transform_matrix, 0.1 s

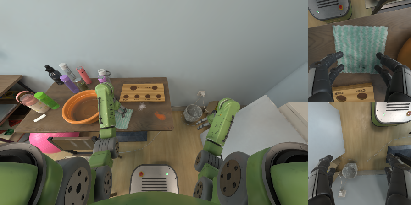R 412 -392 787, 0 0 -100, 1 100 0, 126, tips 18 -74 147, 18 74 147, -18 74 147, -18 -74 147. L 504 273 815, 0 0 -100, 18 98 0, 80, tips 18 48 147, 18 -48 147, -18 -48 147, -18 48 147. Base. Head 0 53. Camera 107 0 1484, 60 0 -80, 0 -100 0
right matrix: -1.000 0.008 0.000 0.412 0.008 1.000 -0.003 -0.392 0.000 -0.003 -1.000 0.787; gripper: 0.126; thumb: 0.018 -0.074 0.147; index: 0.018 0.074 0.147; middle: -0.018 0.074 0.147; ring: -0.018 -0.074 0.147
left matrix: -0.983 0.184 -0.005 0.504 0.184 0.983 -0.002 0.273 0.004 -0.003 -1.000 0.815; gripper: 0.080; thumb: 0.018 0.048 0.147; index: 0.018 -0.048 0.147; middle: -0.018 -0.048 0.147; ring: -0.018 0.048 0.147
base: 0.000 0.000 0.000
head: 0.000 0.929

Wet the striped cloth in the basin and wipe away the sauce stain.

right matrix: -1.000 0.008 -0.001 0.412 0.008 1.000 -0.002 -0.392 0.001 -0.002 -1.000 0.786
